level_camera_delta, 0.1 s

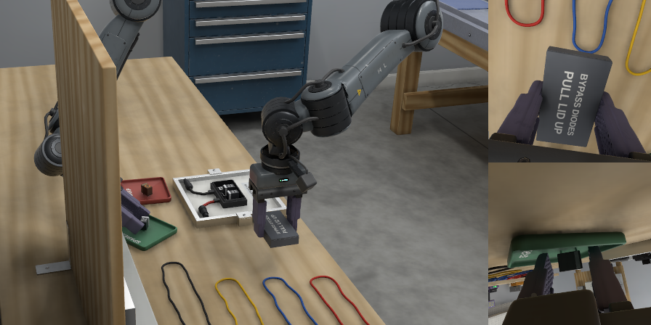R -183 794 1371, 78 62 -10, 14 0 99, 40. L 84 725 1246, 0 100 0, -95 0 -32, 53. Base. Camera 818, 2 43 90, 100 -4 0

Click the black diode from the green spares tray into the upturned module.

R500500500500500503500 L500500500500500500490 B500500500
